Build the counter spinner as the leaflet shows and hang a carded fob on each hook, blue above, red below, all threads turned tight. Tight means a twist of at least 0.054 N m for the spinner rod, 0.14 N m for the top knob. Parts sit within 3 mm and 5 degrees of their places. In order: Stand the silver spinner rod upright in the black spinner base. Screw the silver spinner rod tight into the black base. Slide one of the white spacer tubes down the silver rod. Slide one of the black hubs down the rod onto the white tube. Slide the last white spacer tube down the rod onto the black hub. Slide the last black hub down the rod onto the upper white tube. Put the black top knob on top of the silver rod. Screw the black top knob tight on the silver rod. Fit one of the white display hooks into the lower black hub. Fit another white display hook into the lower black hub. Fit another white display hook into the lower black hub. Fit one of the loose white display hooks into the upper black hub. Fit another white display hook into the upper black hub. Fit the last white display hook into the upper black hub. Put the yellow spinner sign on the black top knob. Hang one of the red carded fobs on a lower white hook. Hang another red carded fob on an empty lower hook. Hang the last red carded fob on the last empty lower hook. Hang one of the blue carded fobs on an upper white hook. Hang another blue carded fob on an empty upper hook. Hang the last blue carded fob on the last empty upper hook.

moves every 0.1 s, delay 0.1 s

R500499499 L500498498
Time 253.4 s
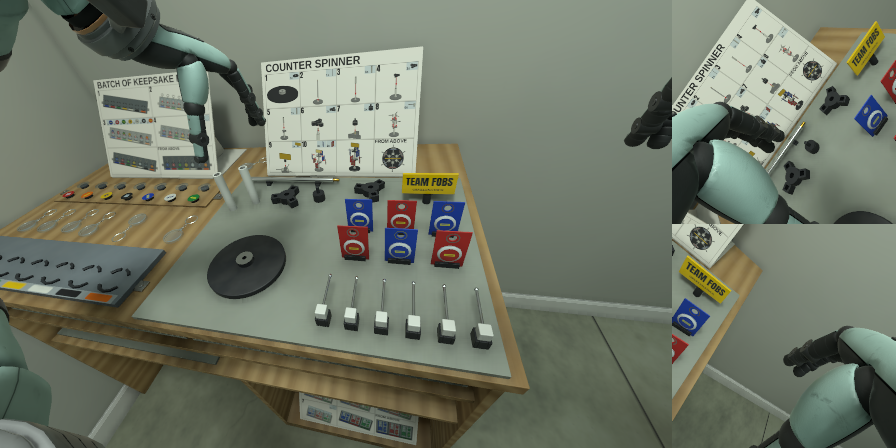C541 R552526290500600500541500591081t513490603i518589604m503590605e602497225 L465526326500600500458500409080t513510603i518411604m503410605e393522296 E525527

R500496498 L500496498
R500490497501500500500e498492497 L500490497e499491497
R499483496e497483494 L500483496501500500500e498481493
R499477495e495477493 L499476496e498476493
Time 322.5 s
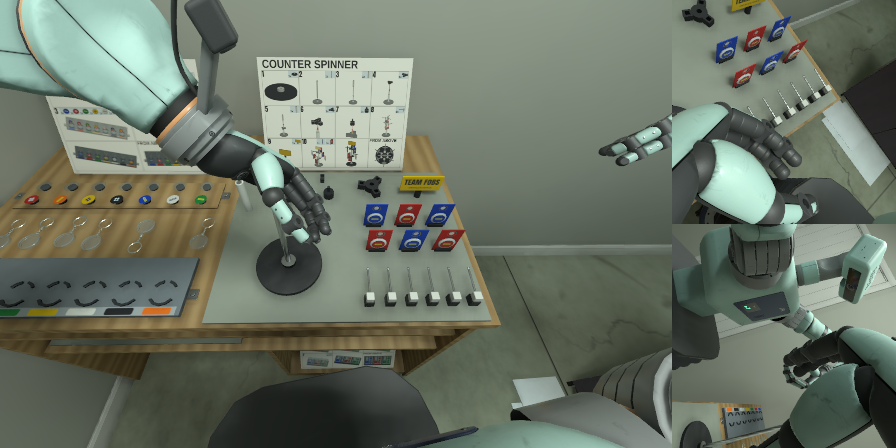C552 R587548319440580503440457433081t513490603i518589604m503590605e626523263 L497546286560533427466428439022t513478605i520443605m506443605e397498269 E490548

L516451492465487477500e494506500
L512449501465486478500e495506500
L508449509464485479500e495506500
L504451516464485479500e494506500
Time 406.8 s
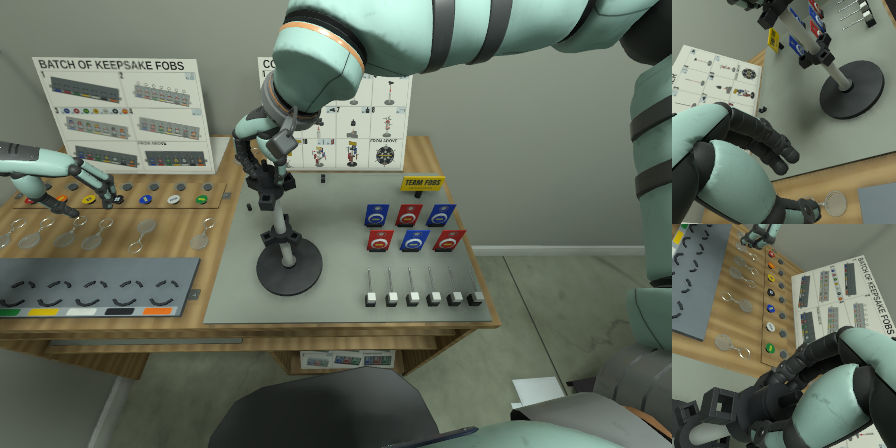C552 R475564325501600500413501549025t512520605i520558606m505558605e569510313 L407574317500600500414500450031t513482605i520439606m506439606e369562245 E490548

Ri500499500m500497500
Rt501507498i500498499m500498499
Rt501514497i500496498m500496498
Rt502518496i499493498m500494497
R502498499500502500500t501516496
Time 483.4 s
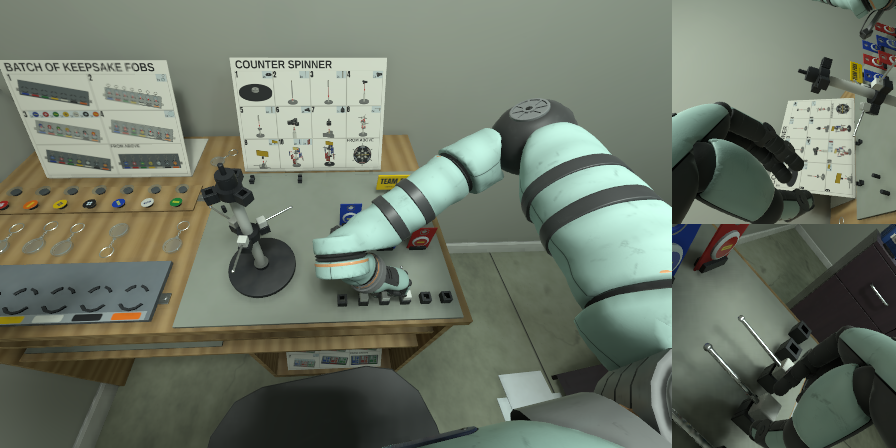C552 R526625304501600500600499505014t513521604i513558605m506536562e562548323 L396558289510580559421543455014t512474605i520447606m506447605e376586207 E490548

hold
hold
Rt500503500i500498500
R500498499t500505500i500496500
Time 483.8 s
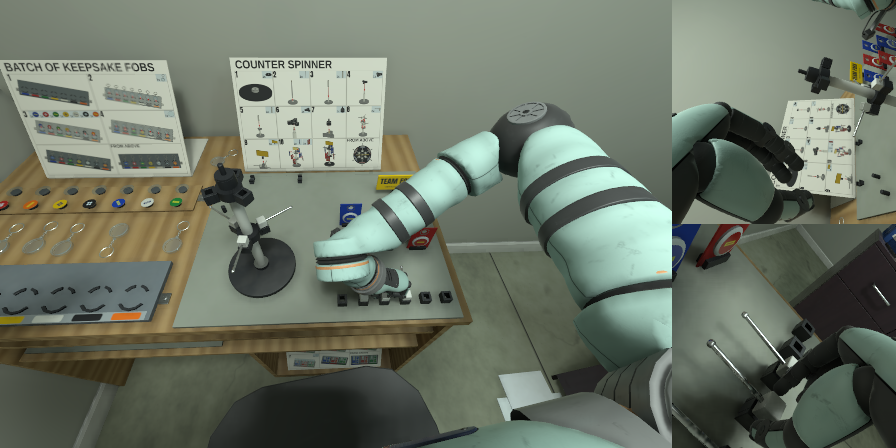C552 R527625304500600500600500505013t513521604i513558605m506536562e562548323 L396558289510580559421543455014t512474605i520447606m506447605e375586207 E490548

Rt500505500i500496500
R501498500t500504500i500496500
Rt500504500i500496500
Rt500504500i500496500
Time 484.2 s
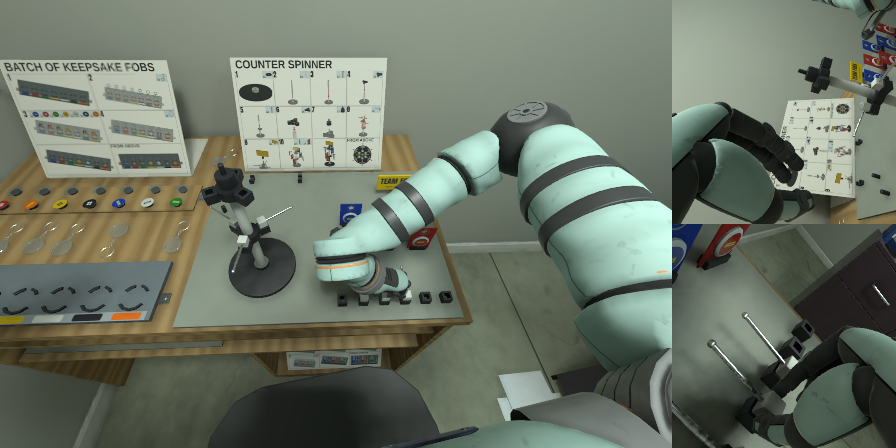C552 R526625304500600500600500505006t513526605i513553605m506536562e562547323 L396558289510580559421543455014t512474605i520447606m506447605e376586207 E490548

R501499499t500502500
Rt501505498i501495498m500500499
Rt501511496i502489496m500500498
R501497499t502516494i503485494m500500497
R501489499
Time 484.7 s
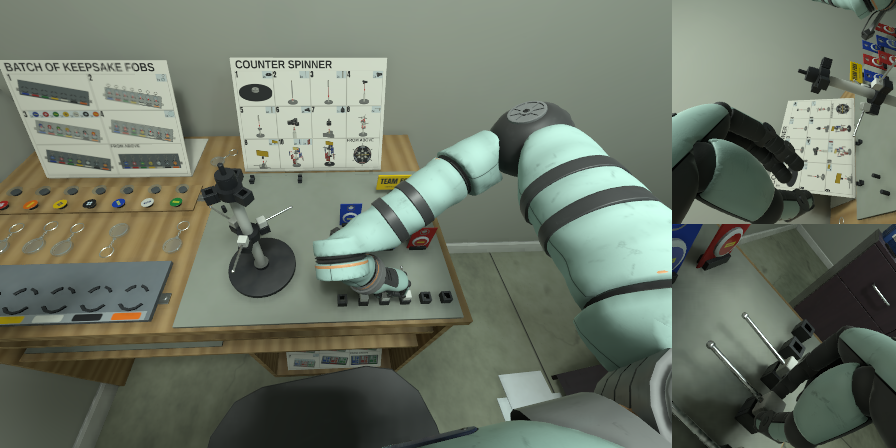C552 R526625304500600500600500505004t513528604i513552605m506536561e562547323 L396558289510580559421543455014t512474605i520447606m506447605e376586207 E490548

R501479499500501500500t501515495m500500497
R497466500500505500500
R493454501500508500500m500500497
R491446502500510500500
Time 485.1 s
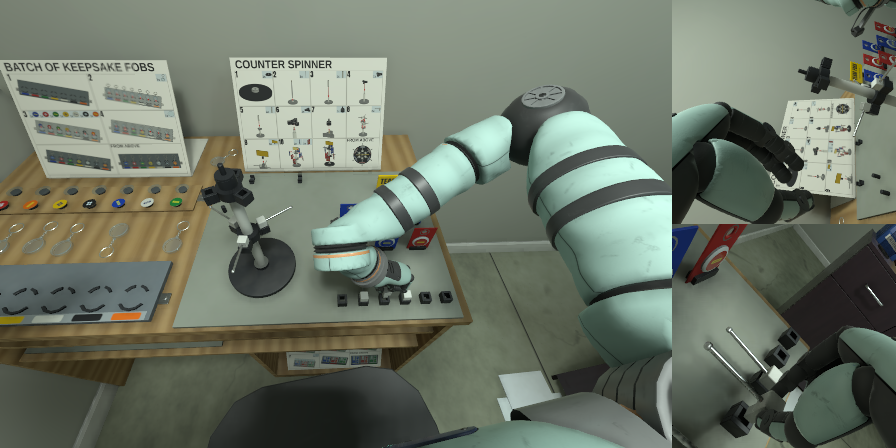C552 R525614304500600500600500500003t513528604i514551605m506536558e563538322 L396558289510580559421543455014t512474605i520447606m506447605e375586207 E490548

R489442503500512500500e501468495
R488440503500514500500t502515495m500500497e501468494
R486441503500516500500e499469493
R480444504500521500500
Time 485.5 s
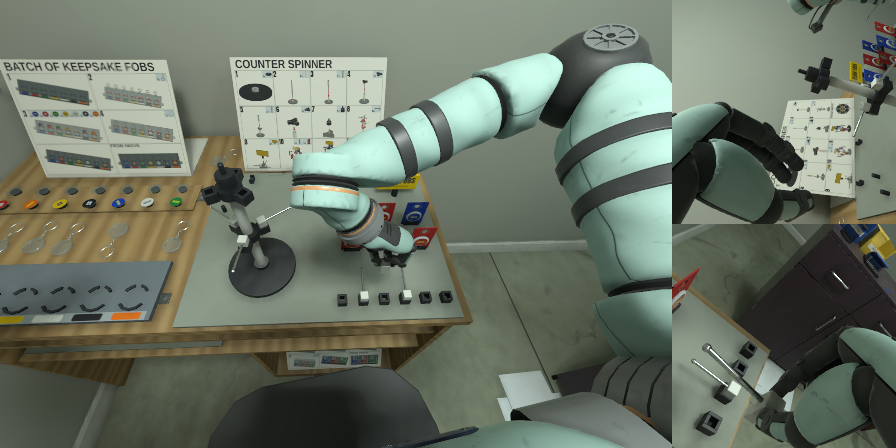C552 R520588306500600501598500482003t512528604i514551605m506537555e564523320 L396558289510580559421543455014t512474605i520447606m506447605e376586207 E490548

R474450506499527500500
R470464507499531500500t503514495m500501499
R469478508500533500500e481501501
R469489508500533500500e483509503
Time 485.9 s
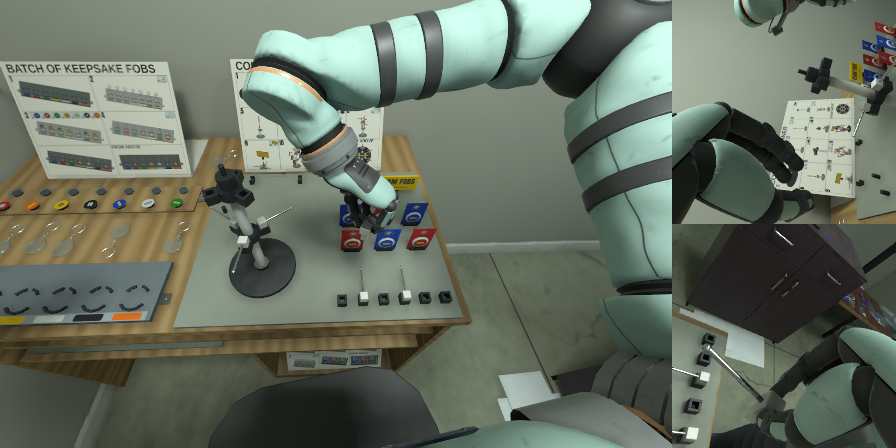C552 R508570309500600500582500443003t513528604i514551605m506537553e557519319 L396559289510580559421543455014t512474605i520447606m506447605e376586208 E490548

R470494508500533500500e485520506
R470494507500534500500e487524506
R469492507500534501500
R469489507501533501500
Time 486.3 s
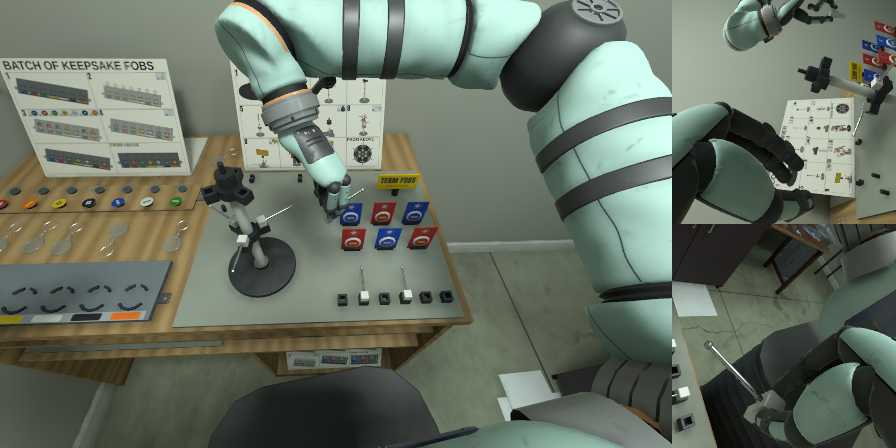C552 R494567312501600500545500411003t513528604i514551605m506537553e551527321 L396558289510580559421543455014t512474605i520447606m506447605e376586207 E490548

R469487507500533501500
R469485508500534501500
R469485508500534500500
R469489508500533500500
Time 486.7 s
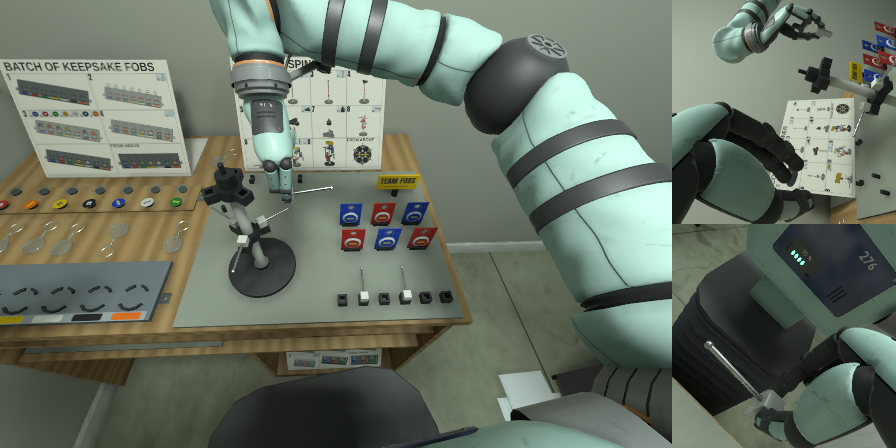C552 R480561316501600500496500400003t513528604i514551605m506537553e545532321 L396558289510580559421543455014t512474605i520447606m506447605e376586207 E490548

R470493507500532501500
R475497506501528501500
R481501504501521501500
R490501502500512501500
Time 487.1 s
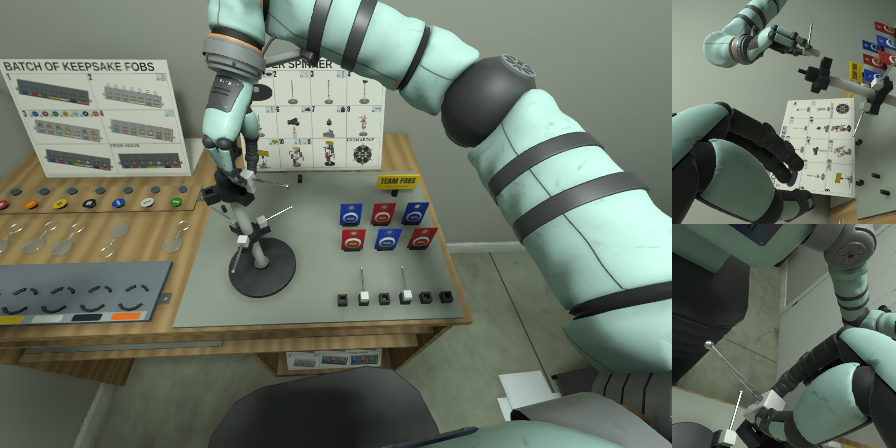C552 R467559319501600500454501411003t513528604i514551605m506537553e541536321 L396558289510580559421543455014t512474605i520447606m506447605e376586207 E490548

hold
R501499500500501501500
hold
hold
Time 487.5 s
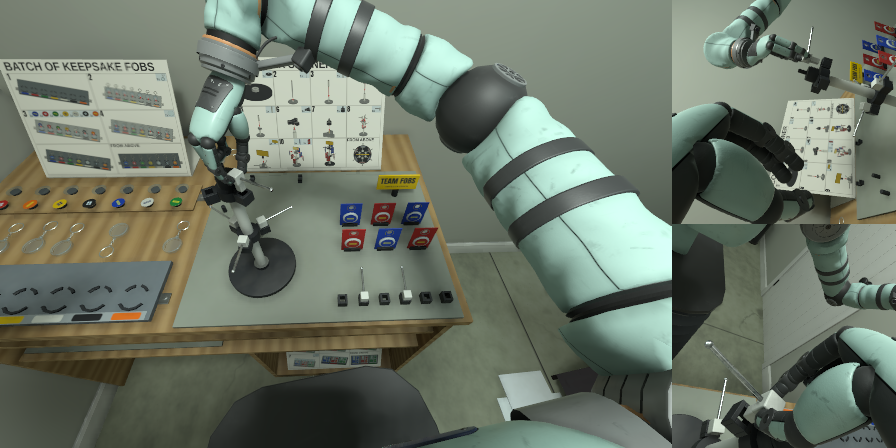C552 R466559320501600500448500414003t513528604i514551605m506537553e541537321 L396558289510580559421543455014t512474605i520447606m506447605e376586207 E490548

R502501498500502502500
R502502499499503504500e505513502
R503504499
R502505499
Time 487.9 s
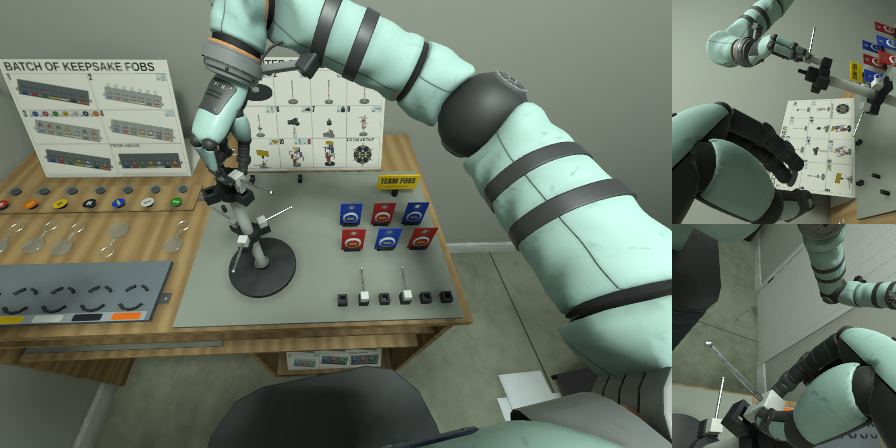C552 R466560320497600499446498416003t513528604i514551605m506537553e543541322 L396558289510580559421543455014t512474605i520447606m506447605e376586207 E490548

hold
hold
hold
hold
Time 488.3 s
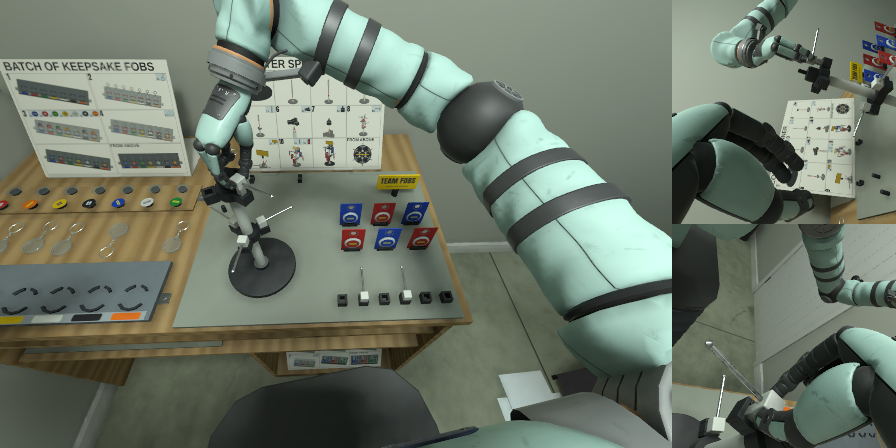C552 R466562320497600499446498416003t514528604i514551605m506537553e543542322 L396558289510580559421543455014t512474605i520447606m506447605e376586207 E490548

hold
hold
R502502499500501500500
R502505499501501499500
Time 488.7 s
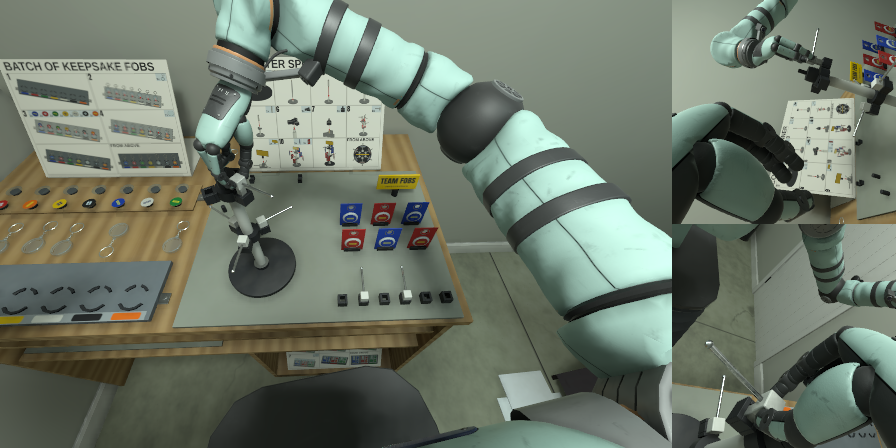C552 R466562320497600499446498416003t514528604i514551605m506537553e543542322 L396558289510580559421543455014t512474605i520447606m506447605e376586207 E490548

R502506499
R501505499
R501503499
hold
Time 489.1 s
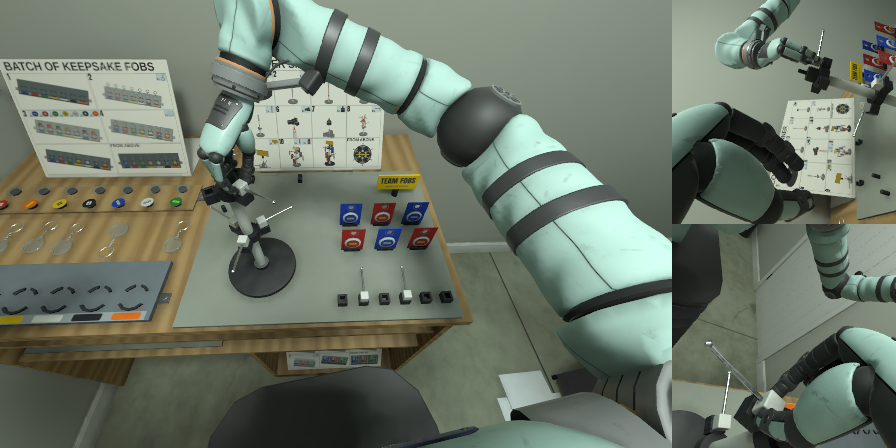C552 R466565320498600500445499416003t514528604i514551605m506537553e543543322 L396558289510580559421543455014t512474605i520447606m506447605e376586207 E490548

hold
Rt503515495
hold
hold
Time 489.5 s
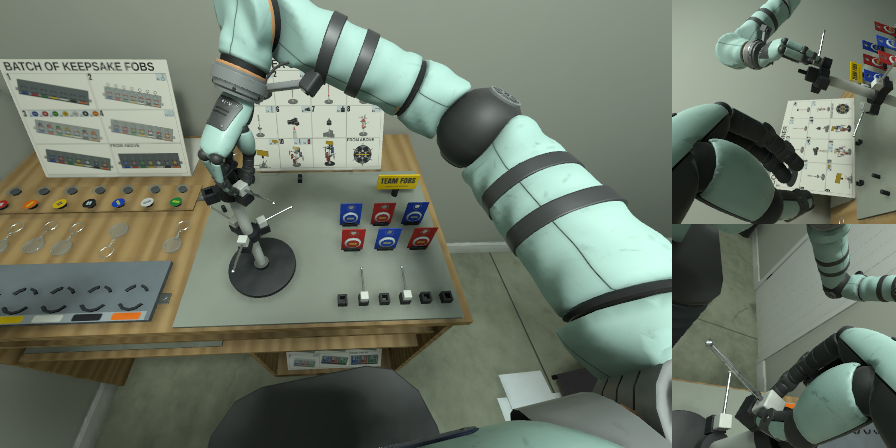C552 R466565320498600500445499416003t514528604i514551605m506537553e543543322 L396558289510580559421543455014t512474605i520447606m506447605e376586207 E490548

Rt501508498i500492498
Rt499501500i500499500
Rt499499500i500501500
Rt500498500i501501500
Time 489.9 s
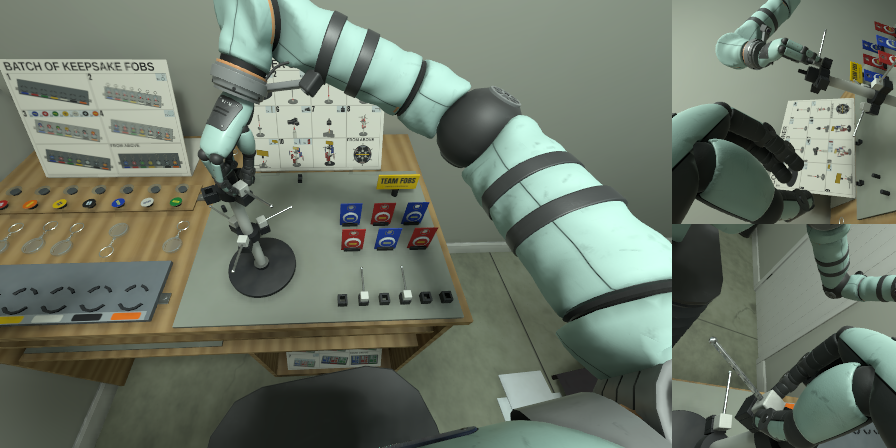C552 R466565320498600500445499416006t514527605i514553605m506537553e543543322 L396558289510580559421543455014t512474605i520447606m506447605e376586207 E490548

Rt500498500i501502500
Rt500498500i500502500
Rt500497500i500503500
Rt499496500m500499503
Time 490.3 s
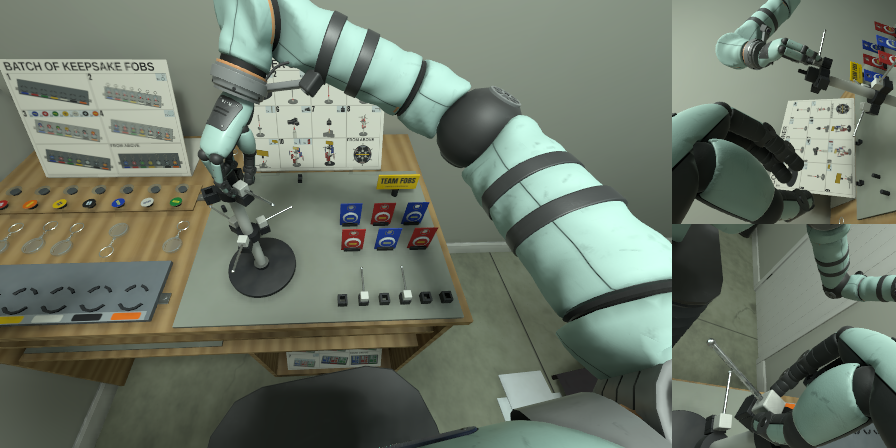C552 R466565320498600500445499416009t514525605i514555605m506537553e543543322 L396558289510580559421543455014t512474605i520447606m506447605e376586207 E490548

Ri499502500m500499506
Rt499497500m500499506
Ri499501500m500500505
Rm500500504
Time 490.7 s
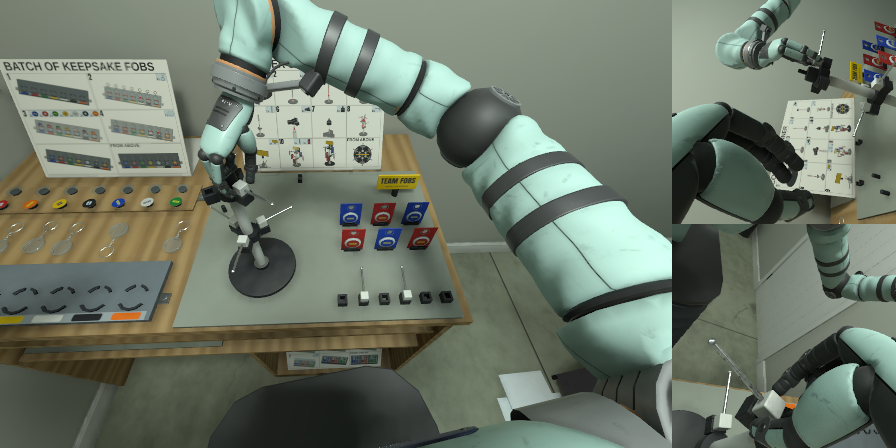C552 R466565320498600500445499416013t513521605i513557605m506536559e543543322 L396558289510580559421543455014t512474605i520447606m506447605e376586207 E490548

Rm500500502
Rm499500502
R502494499
R502483499
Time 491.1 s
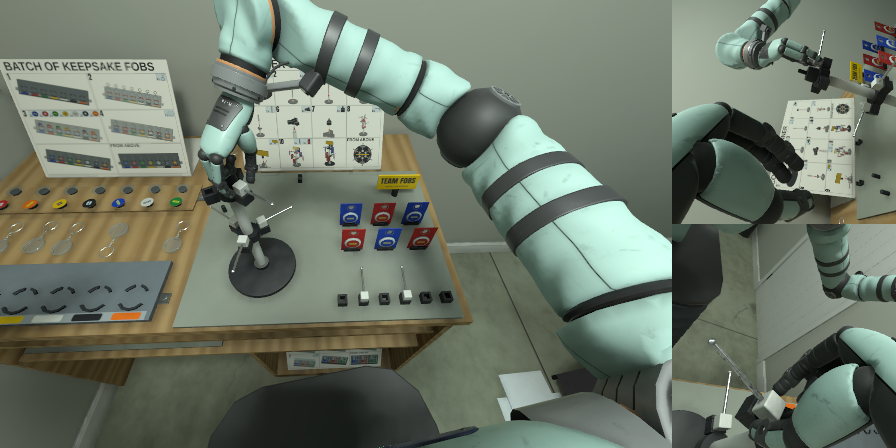C552 R466564320498600500445499416014t513521605i513558605m505536562e543543322 L396558289510580559421543455014t512474605i520447606m506447605e376586207 E490548

R507477502500503499500
R516478508499507498500
R529489511498512498500
R541508510497518497500
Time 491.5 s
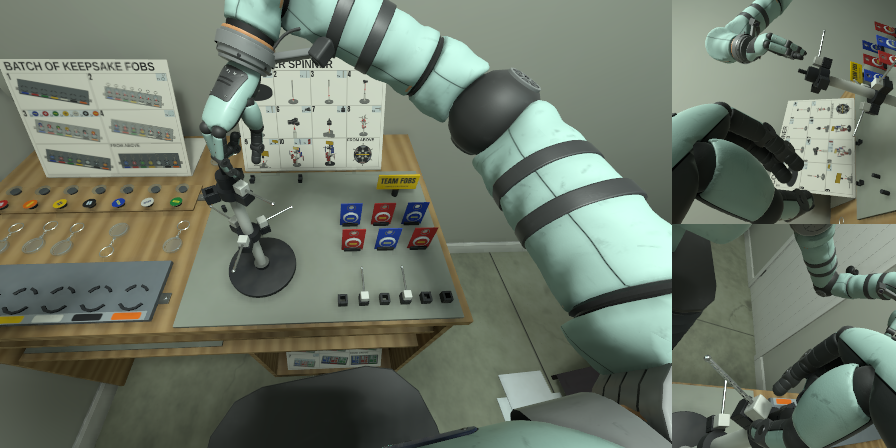C552 R473557323500600498437499423014t513521605i513558605m505536562e550539323 L396558289510580559421543455014t512474605i520447606m506447605e376586207 E490548

R546525506496521496500
R544535498496521496500e549539496
R540541492496520497500
R537543489496520497500
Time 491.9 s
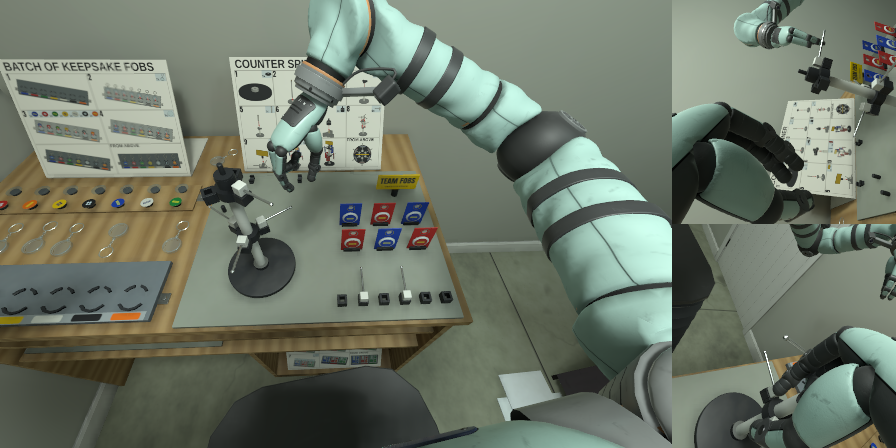C552 R491572323504600492415499447014t513520605i513558605m505536562e572555321 L396558289510580559421543455014t512474605i520447606m506447605e375586207 E490548

R536543488496519497500
R535544487496519498500
R532545485496518498500
R528545482496515498500
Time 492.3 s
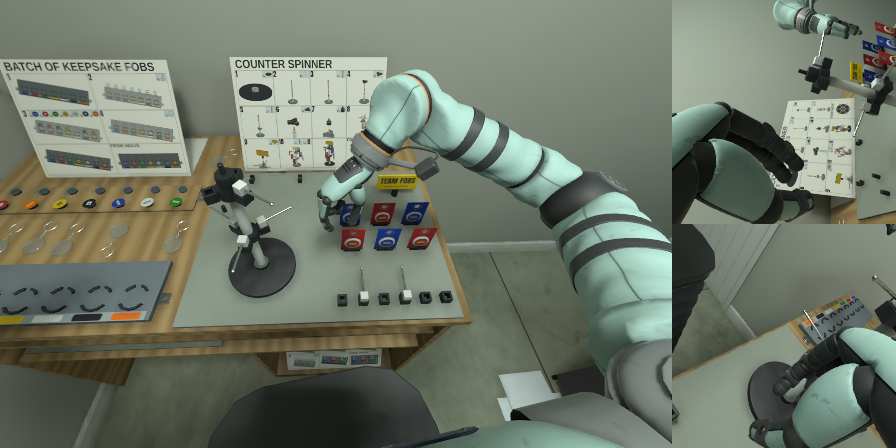C552 R506592317504599486404500474014t513520605i513558605m505536562e592570310 L396558289510580559421543455014t512474605i520447606m506447605e375586207 E490548

R523542481496513499500
R517538481497511499500
R512535481498508499500
R510533482499506500500
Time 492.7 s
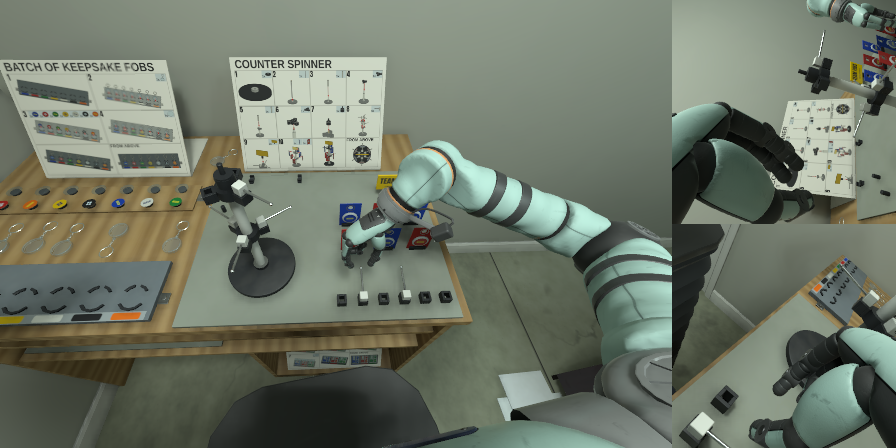C552 R513610309502598481400500491014t513520605i513558605m505536562e602580298 L396558289510580559421543455014t512474605i520447606m506447605e375586207 E490548

R507530485499505500500
R504526490
R502522494
R501517496
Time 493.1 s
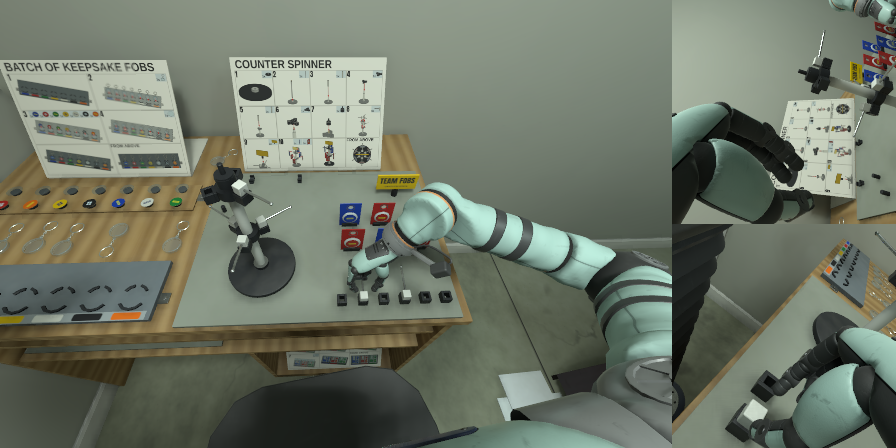C552 R515622305501598479400500495014t513520605i513558605m505536562e605586291 L396558289510580559421543455014t512474605i520447606m506447605e375586208 E490548

R501511497
R501505498
hold
hold
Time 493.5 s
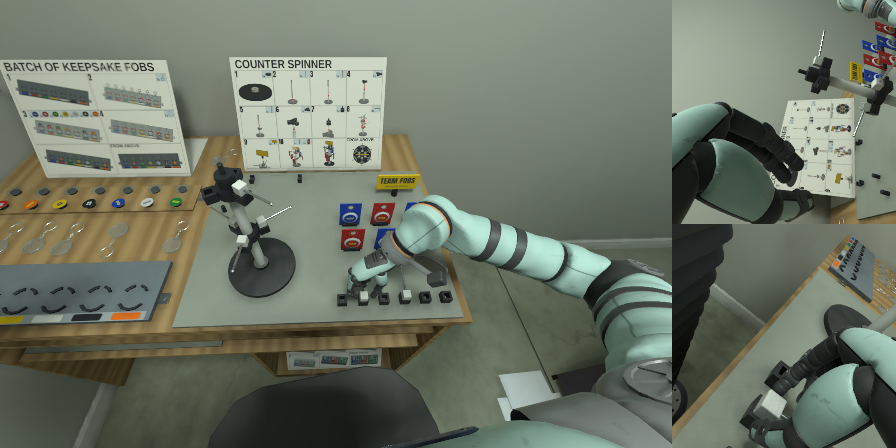C552 R515625304501598480400500495014t513520605i513558605m505536562e605587289 L396558289510580559421543455014t512474605i520447606m506447605e375586208 E490548

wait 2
R500498500500501500500t500505500i500495500
R500497499
Rt500505500i500495500
Rt500505500i500495500
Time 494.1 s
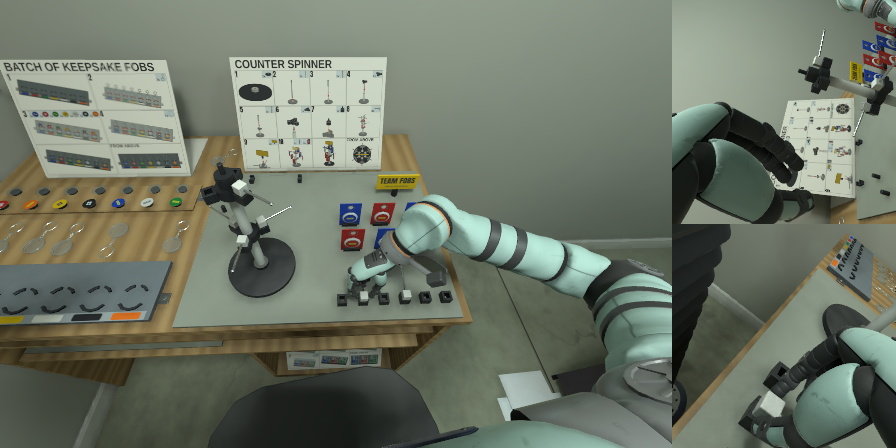C552 R515625304501598479400500496007t513525605i513553605m505536562e605587290 L396558289510580559421543455014t512474605i520447606m506447605e375586207 E490548

Rt500504500i500495500
Rt500501500i500498500
Rt500506498i501493498m500500499
Rt501512496i502487495m500500497
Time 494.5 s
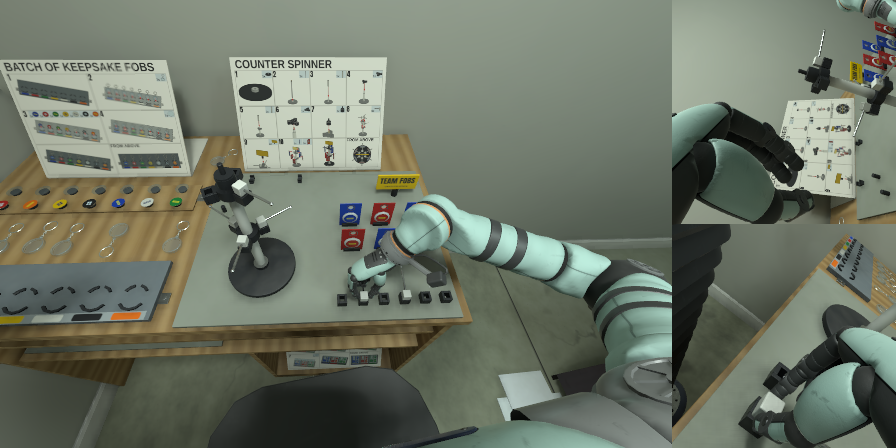C552 R515625304501598479400500496005t513526605i513551606m505536562e605587290 L396558289510580559421543455014t512474605i520447606m506447605e375586208 E490548

Rt502517494i503484493
R501498500m501500497
R500490500t502517494i503484494m501500497
R499480501t501517494
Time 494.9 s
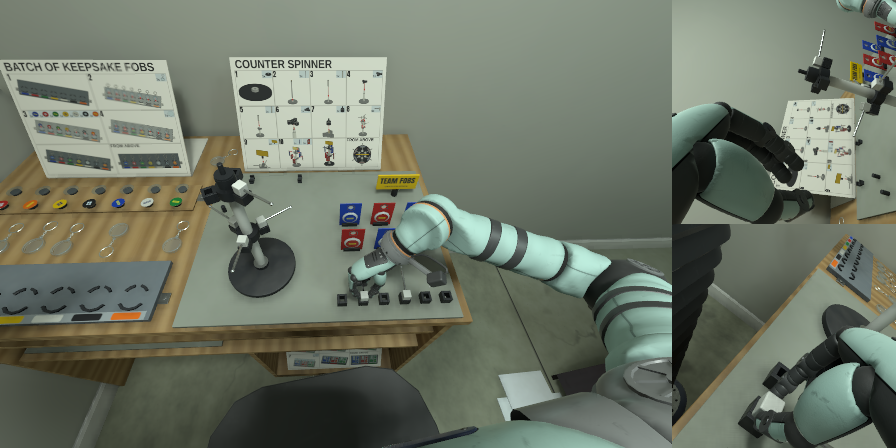C552 R515623304501598479400500496003t513527604i514550605m506536558e605587290 L396558289510580559421543455014t512474605i520447606m506447605e375586207 E490548

R493471509m500500497
R486465518500501500500
R479460525
R475457528500501500500t503516495m500500498
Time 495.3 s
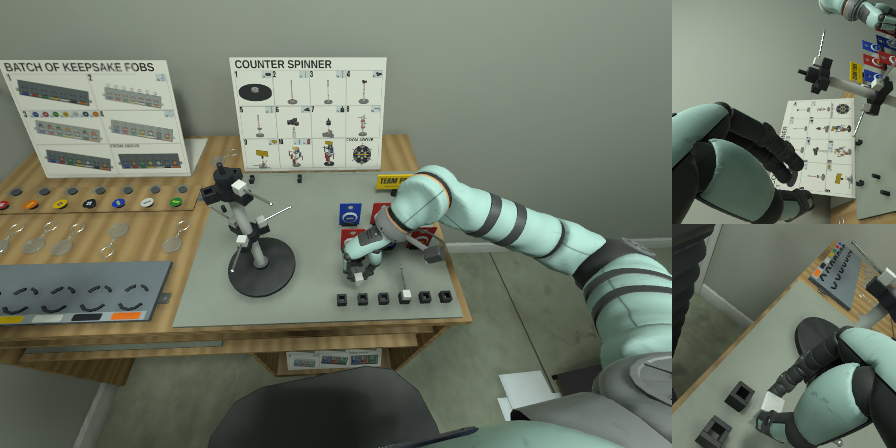C552 R509609312501598479400501497003t512528604i515550606m506536556e599581300 L396558289510580559421542455014t512474605i520447606m506447605e375586208 E490548

R473456528500502500500
R472456526
R469456523500501501500t504516494m500501499
R467456521500502501500
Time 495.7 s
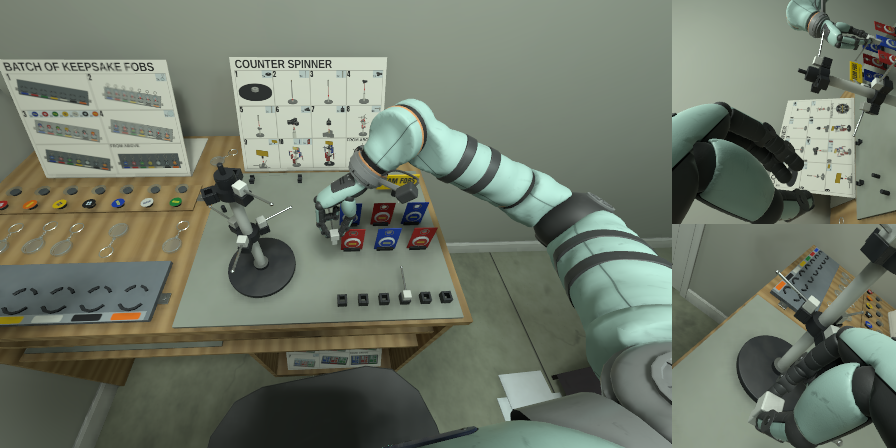C552 R496590323501598479400501498003t512528604i515551606m506537554e584571313 L396558289510580559421542455014t512474605i520447606m506447605e375586207 E490548

R465456517
R464456513501502501500
R465454509
R466454505501502501500
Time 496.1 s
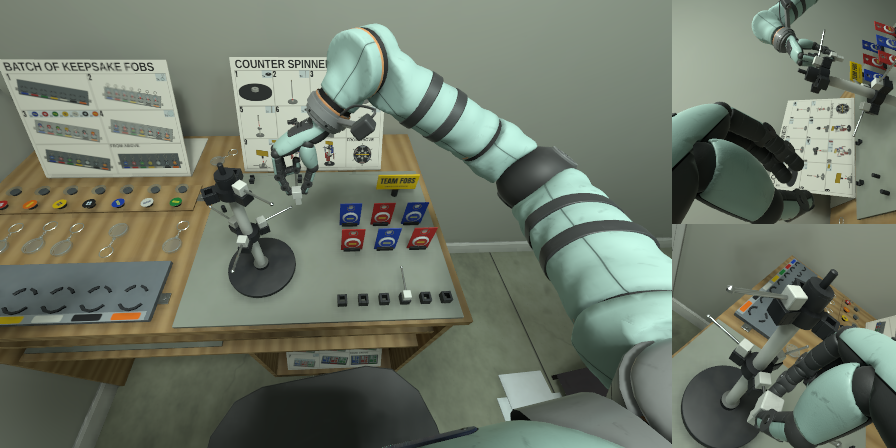C552 R480571330500598478400501501003t513528604i515551606m506537553e567558321 L396558289510580559421543455014t512474605i520447606m506447605e375586207 E490548

R462462502
R459472501501502501500
R464486501t504516494m500501499
R474498500
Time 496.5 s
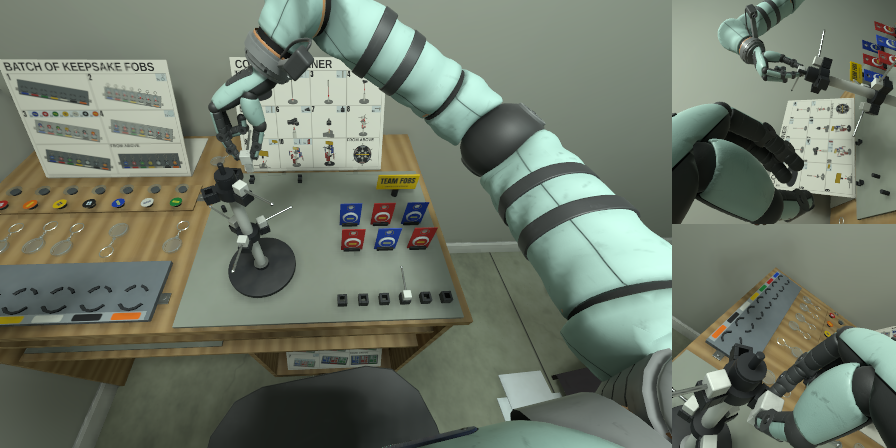C552 R463559331500598478400501503004t513528604i515551606m506538553e550547323 L396558289510580559421543455014t512474605i520447606m506447605e376586207 E490548

R487502499501501501500
hold
hold
hold
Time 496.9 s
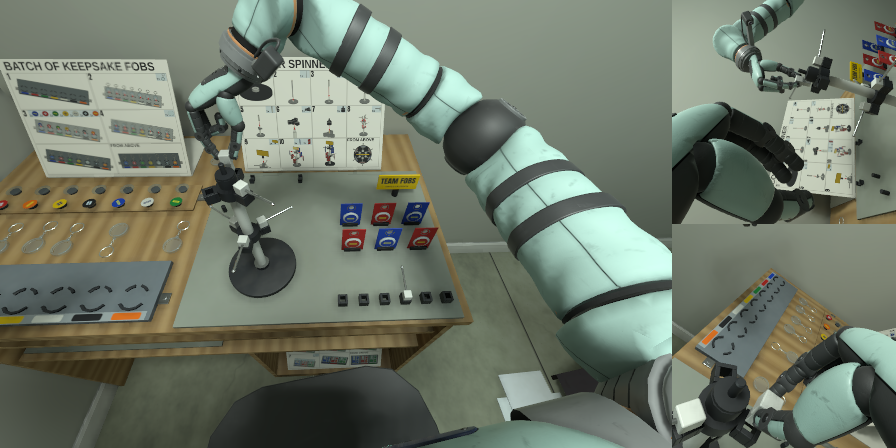C552 R459559331499598479400500503004t515528604i515551606m506538553e547547322 L396558289510580559421543455014t512474605i520447606m506447605e376586207 E490548

R502501500502502503500
R503502501503504505500
hold
hold
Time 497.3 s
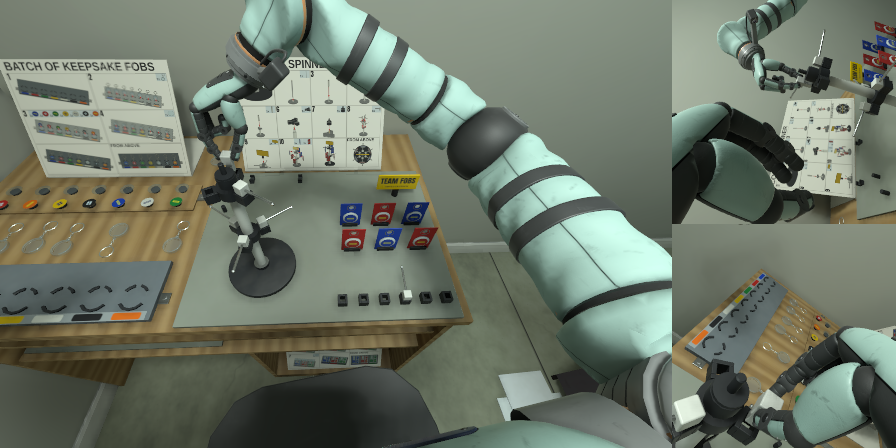C552 R460560332494598482400495507004t515528604i515551606m506538553e549550323 L396558289510580559421543455014t512474605i520447606m506447605e376586207 E490548

R502499499
hold
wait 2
R502498499500499501500
R502501499
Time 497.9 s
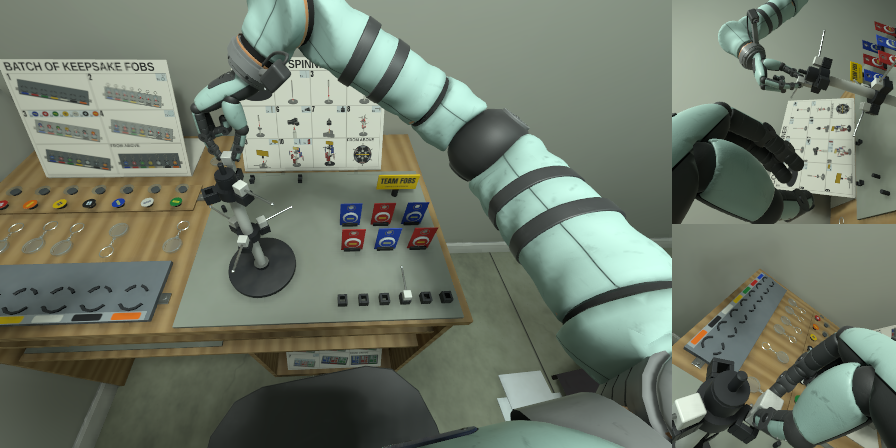C552 R460560332494598482400495507004t515528604i515551606m506538553e550550323 L396558289510580559421543455014t512474605i520447606m506447605e376586207 E490548

R502503499
R501502498
hold
hold
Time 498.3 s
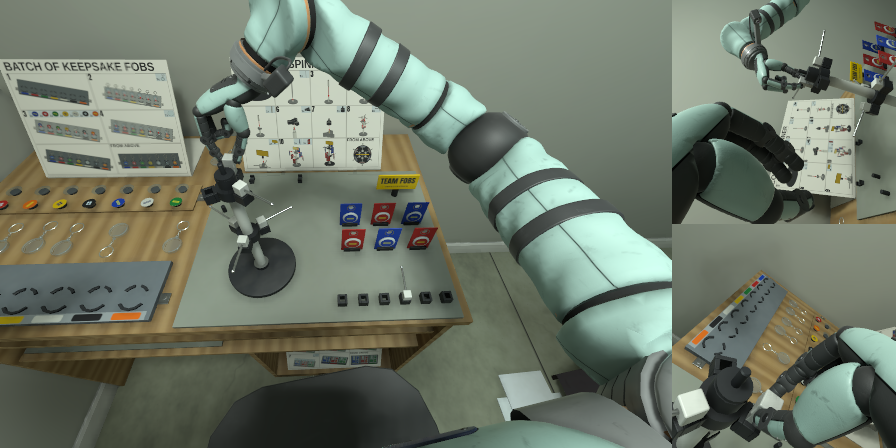C552 R460562331494598482400495506004t515528604i515551606m506538553e550551322 L396558289510580559421543455014t512474605i520447606m506447605e376586207 E490548

hold
R502502499
R502505500501500499500
R501506500e498506499
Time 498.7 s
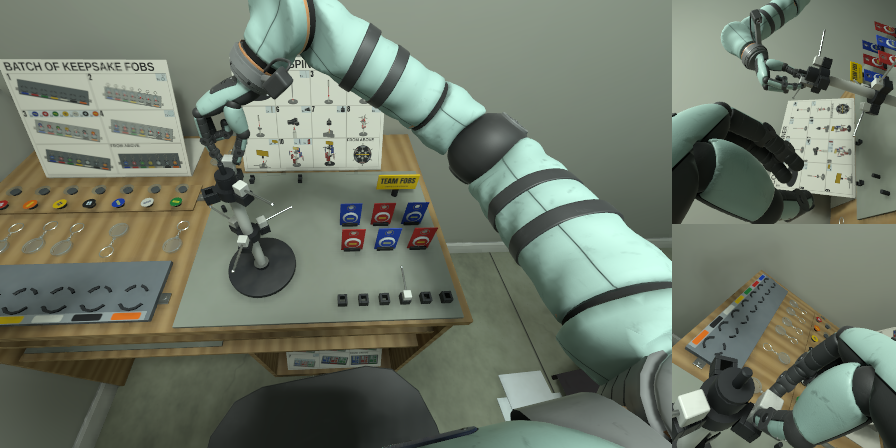C552 R460563331494598482400495506004t515528604i515551606m506538553e550552322 L396558289510580559421543455014t512474605i520447606m506447605e376586207 E490548

R501505499
hold
hold
hold
